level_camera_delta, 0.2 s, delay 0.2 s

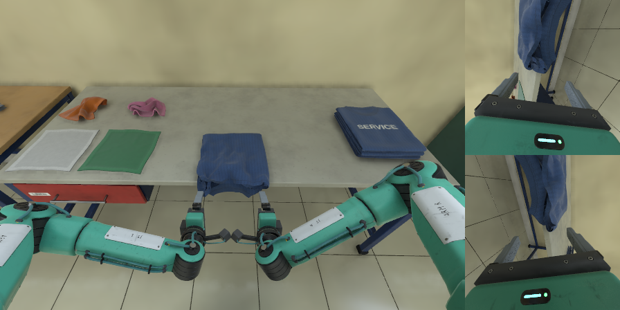R 99 635 361, -1 40 92, -1 -92 40, 100. L -107 634 361, 1 40 92, 0 92 -40, 100. Base. Head 0 46. Camera 1475, 0 72 70, 100 0 0

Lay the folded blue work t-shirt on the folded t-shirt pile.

R500518534527499500500 L500519535527500500500 B500500500
